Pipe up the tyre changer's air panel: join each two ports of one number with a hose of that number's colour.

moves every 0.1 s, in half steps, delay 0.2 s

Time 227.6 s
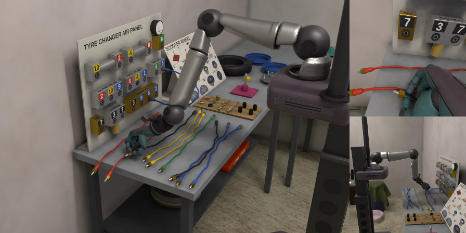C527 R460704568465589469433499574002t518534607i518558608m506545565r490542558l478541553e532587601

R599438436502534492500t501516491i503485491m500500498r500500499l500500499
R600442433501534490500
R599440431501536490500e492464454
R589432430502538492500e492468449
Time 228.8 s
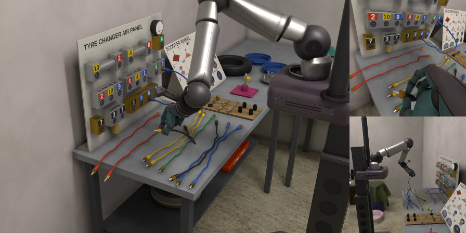C527 R488664540463593499493498600001t518535607i520558609m506545563r490543556l478542551e531562578

R411516582490540506500
R417530588498540508500e483558514
R424540592503540510500e481564507
R434548598503538510500
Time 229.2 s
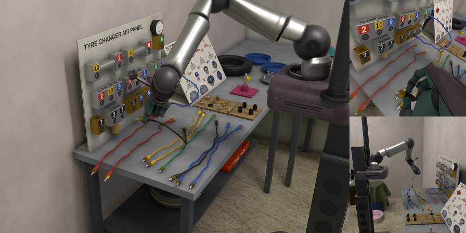C527 R472660550462592499517508598001t518535607i520558609m506545563r490543556l478542551e531564583

R448554602502532511500
R463562604499526510500
R477568604496518509500
R483570602494512510500
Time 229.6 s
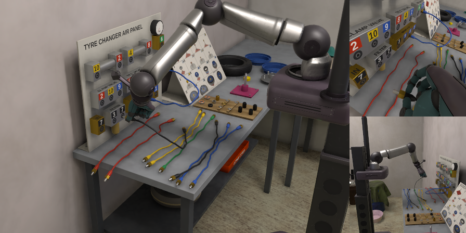C527 R459668567458590510539508592001t518535607i520558609m506545563r490543556l478542551e528575585

R477570596493508511500t503515491i502484489
R471566586493508511500
R465554564496508509500
R469538543498506508500
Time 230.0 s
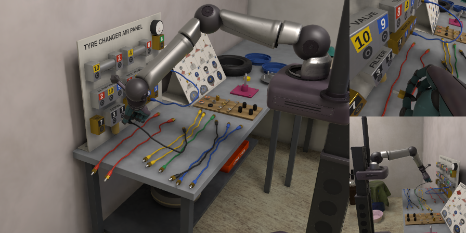C527 R454680584454588511547513588002t518535607i519558609m506545563r490543556l478542551e529583592

R482518520
hold
R501498502
hold
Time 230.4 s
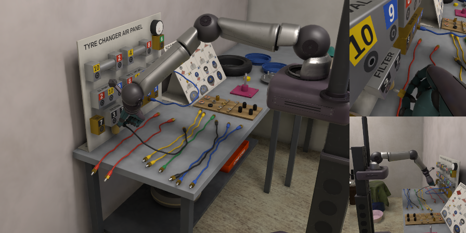C527 R448688593451586511549517585002t519535607i518557608m506545563r490543556l478542551e528591593

hold
R500498504501490502500
R497498506501482502500
R496498509501482502500
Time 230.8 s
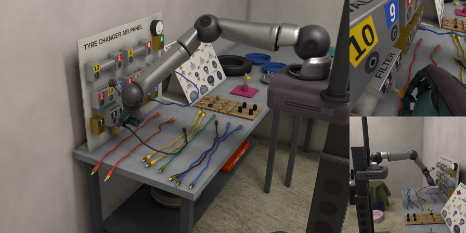C527 R448688594450586511549517585002t519534607i518557608m506545563r490543556l478542551e528591593

R495498507
R495498507
R494498506
R494496506
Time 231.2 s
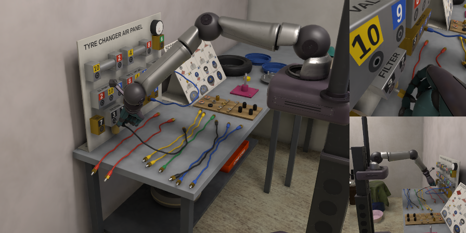C527 R447688595449586507541517589002t519534607i518557608m506545563r490543556l478542551e529590595

R494494506
R495490507
R493486508
R490486510
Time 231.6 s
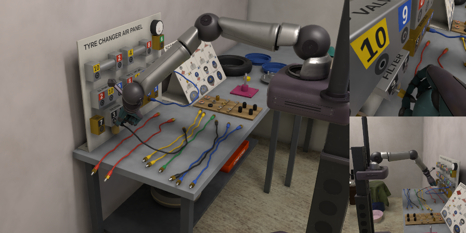C527 R446688595449586507541517590002t519534607i518557608m506545563r490543556l478542551e529591595

R486488512
R484490512
R483492510
R479492512
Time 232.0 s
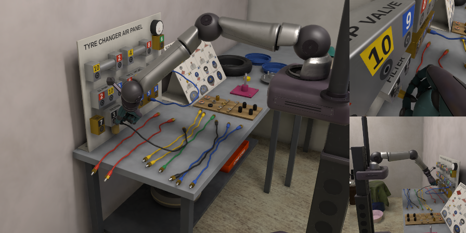C527 R445687596449586507541517590002t518534607i518557608m506545563r490543556l478542551e529591595

R477492513t502516491i503485491
R478492510
hold
R491494505
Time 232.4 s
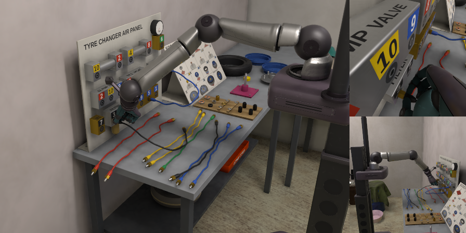C527 R443687597449586507541517589002t518534607i518557608m506545563r490543556l478542551e529592594

R498496504
R503496501
R506496499
R506496499
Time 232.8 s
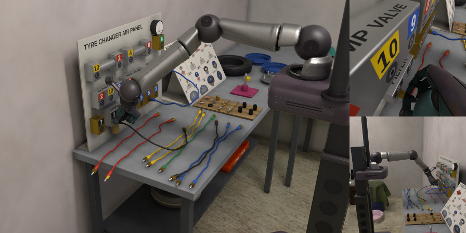C527 R443687597449586507541517589002t518534607i519558608m506545563r490543556l478542551e529591594

hold
hold
hold
Rt500509495i501492495
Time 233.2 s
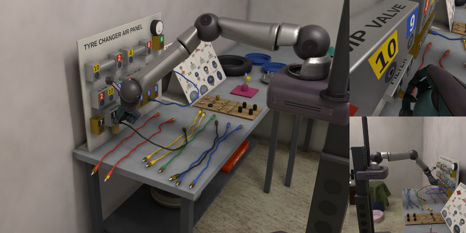C527 R444687597449586507541517589002t518534607i519557608m506545563r490543556l478542551e529590595

Rt500500499i500499500
Rt500498500i500502500
Rt500495501i500504500
Rt499492501i499509499m500499503r500499502l500499501
Rt499495500i499507499m500500506r500498505l501498505
Rt499498499m500500506r500499504l501499504
Rm500500506r500497504l501498504
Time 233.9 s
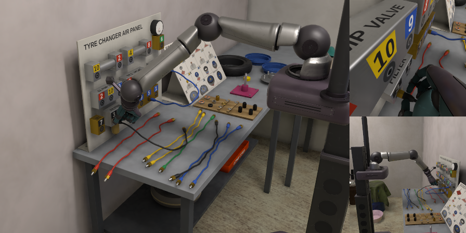C527 R444687596449586507541517590009t518530608i519562608m506544564r490543556l478541551e529590595

Rt500501499m500499505r500498504l501499504
Ri500499500m500499504
Rl500501503
Rr500500502l500500501
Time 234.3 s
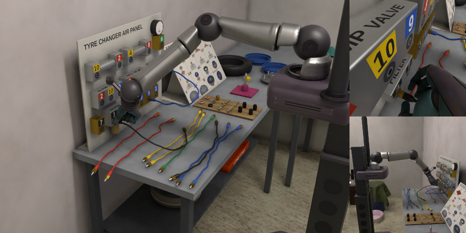C527 R444687597449586507541517590012t518528607i518566607m506544572r490540562l479539556e529590595

R510494497500502500500m500500501l500500501
R523488491500504500500
R542476485500512500500r500501501
R567464480501522497500
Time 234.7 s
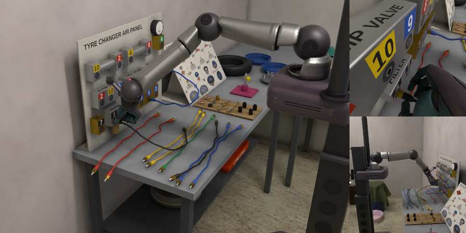C527 R444687596449586507541517589011t518528606i518565607m506543574r490540565l479539559e529590595

R581462481499532494500
R587466487499540491500
R591476498498544489500
R596484507497546488500
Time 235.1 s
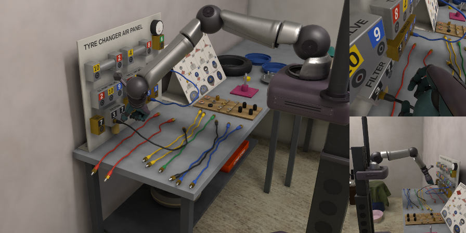C527 R455681593452587514553517583011t518528606i518565607m506543574r490540566l479539559e530584596

R606496515497546488500
R617508522498548489500
R624524530503548489500
R623536537507546492500
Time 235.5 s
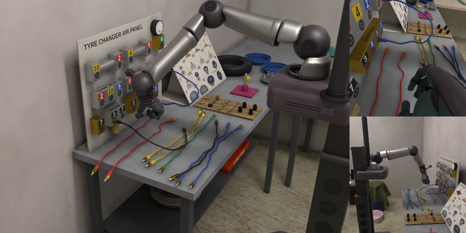C527 R472679595463589525575513565011t518528606i518565607m506543574r490540566l479539559e533580600

R618548545508546491500
R612554553506546490500e522538545
R602558564505546488500e525544548
R587564570502544487500e528554548
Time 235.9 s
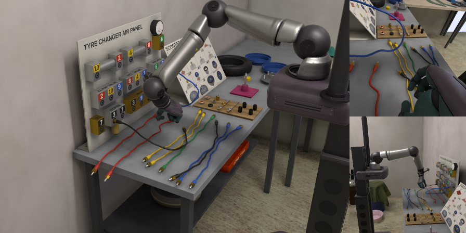C527 R494686602476590536590507542011t518528606i518565607m506543574r490540566l479539559e536581606

R566564566501538490500
R541562555499532494500
R521548536499522498500
R508528518500512500500
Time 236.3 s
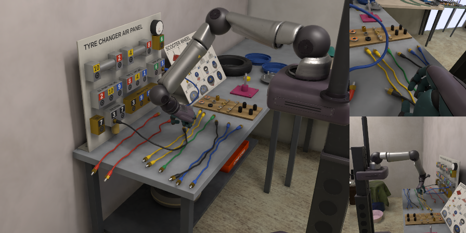C527 R508697613492590542598500518011t518528606i518565607m506543574r490540566l479539559e540590614

hold
hold
hold
hold
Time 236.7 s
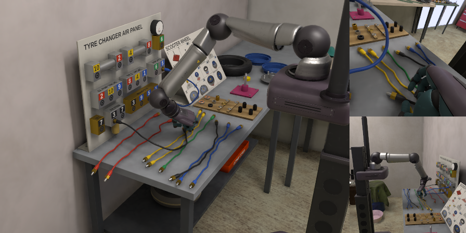C527 R510702617495591542599500511011t518528606i518565607m506543574r490540566l479539559e541595616

hold
R500498500
hold
hold
R500500500
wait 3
R502512508
R503526517502500499500
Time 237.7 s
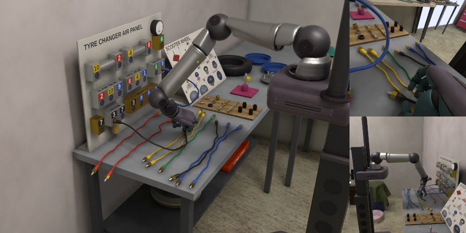C527 R509702617495591542599500511011t518528606i518565607m506543574r490540566l479539559e541595616

R503536526
R501534525
R497520518501500502500
R493510508
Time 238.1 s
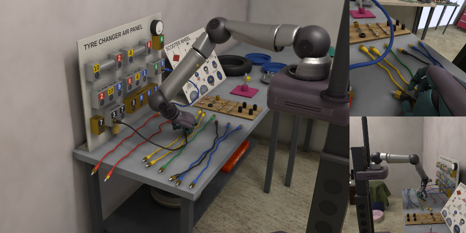C527 R509706620496590543599499511011t518528606i518565607m506543574r490540566l479539559e541598615

R491502501
R490500499
R492504498
R497508499
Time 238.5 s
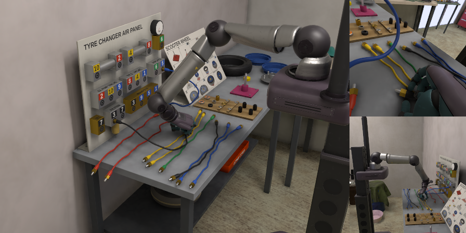C527 R508708621495590543599500511011t518528606i518565607m506543574r490540566l479539559e541601615

hold
R503504501
hold
Ri499500500
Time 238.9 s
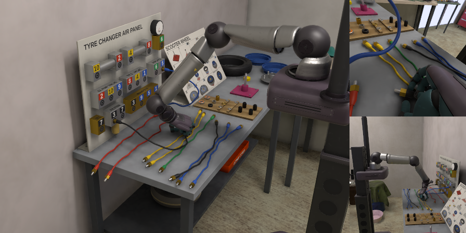C527 R507710621495590543599500511011t518528606i518565607m506543574r490540566l479539559e540602614

hold
hold
hold
Rt500505500i501495500
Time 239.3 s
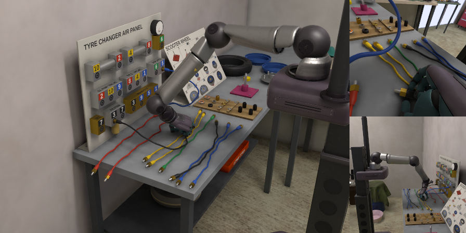C527 R507710621495590543599500511011t518528606i517565607m506543574r490540566l479539559e540602614

R502502499
hold
Rt500502500i500495500
Ri500495500
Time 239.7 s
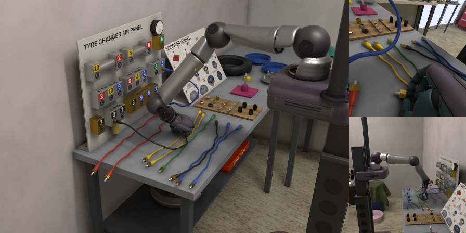C527 R507710621495590543599500511005t518532606i518562608m506543574r490540566l479539559e540603614

Rt500498500i500499500
Rt500504497i501494497m500500499r500500499l500500499
Rt501511494i502488493m500500497r500500497l501500497
Rt502515492i503485491
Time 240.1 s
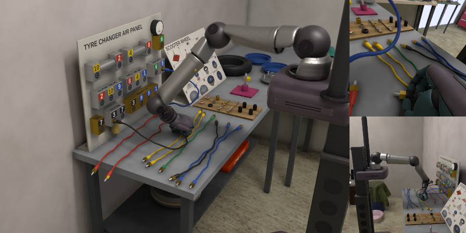C527 R507710621496590543599500511004t518532607i518560608m506543574r490540566l479539559e540603614

Rt502514493i503486492m500500497r500500497l501501497
Rm500500497r500500497l501501497
Rt501514493m500500497
Rm500500497r500500497l500500498
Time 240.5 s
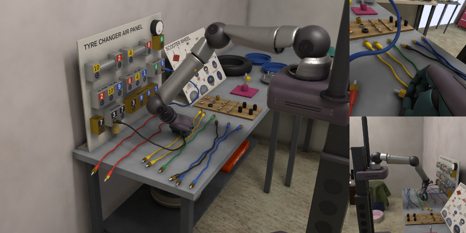C527 R507710621495590543599500511001t518535606i518558607m507543571r490540562l479539556e540603613

Rt501514492i503486492m500500497l500500498
R503500501m500500497r500501497
hold
Rm500500497l500501499
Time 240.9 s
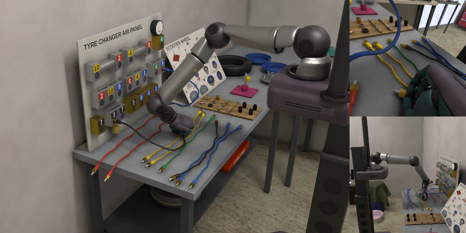C527 R507710621495590543599500511001t518535606i518558607m507543567r490540559l479540553e540603613

hold
R503498501m500501498r499501499l500501499
R503486501
R502468499500498500500
R499442498498494501500t501515492i503485492m500501500r500501499l500501499
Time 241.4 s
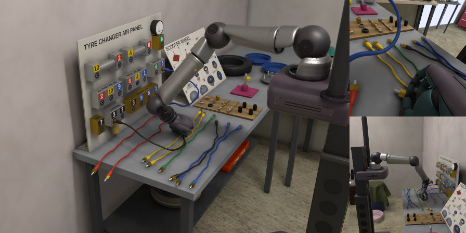C527 R507710621495590543599500511001t518535606i518558607m507544563r490542557l479541552e540603614

R494418497499490503500
R483406494498480504500
R471408489497470506500
R461424488498462508500
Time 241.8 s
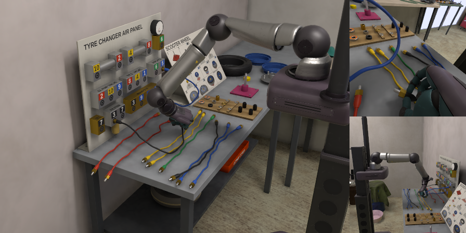C527 R506700621493590542599501515001t518535606i519558608m507545563r490542556l478542551e541596615

R452442489498460513500
R446458490500458512500
R442468492499458510500
R440476493500458507500
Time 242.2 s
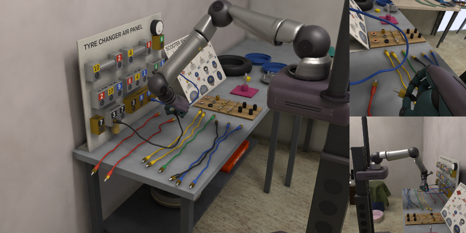C527 R498687619479590538593506536001t518535606i519557608m507545563r490543556l478542551e542583616

R443482494500458507500
R445488497500456507500
R448492502500456507500
R451498507497456506500
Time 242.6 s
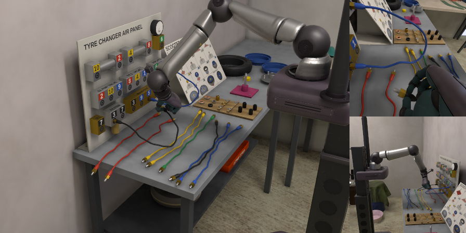C527 R487683617466589531580510559001t518535606i519557608m507545563r490543556l478542551e542578614

R450504510497458506500
R443512517497460506500
R431520524497464506500
R430526527497474506500
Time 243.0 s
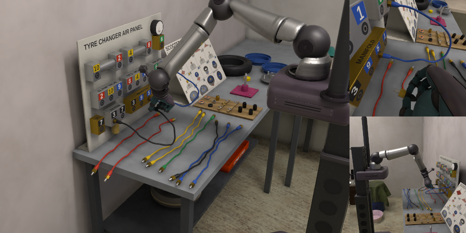C527 R477683618456588519562514577001t518535606i519557608m507545563r490543556l478542551e542576614

R440526523499486505500
R462516515500494504500
R483508507
R498500504
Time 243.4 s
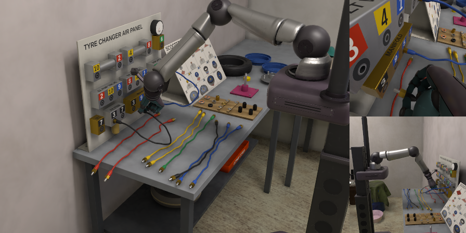C527 R465688621452587511550517585001t518535606i519557608m507545563r490543556l478542551e541581614

hold
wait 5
R500500504498500501500
R500500507499498503500
R498500508
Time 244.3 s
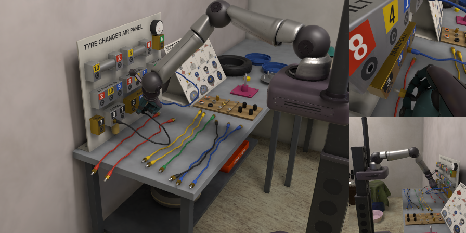C527 R464688622451586511549517585001t518535606i519557608m507545563r490543556l478542551e540583613

R495498507
R494498506
R493498504
R493498504
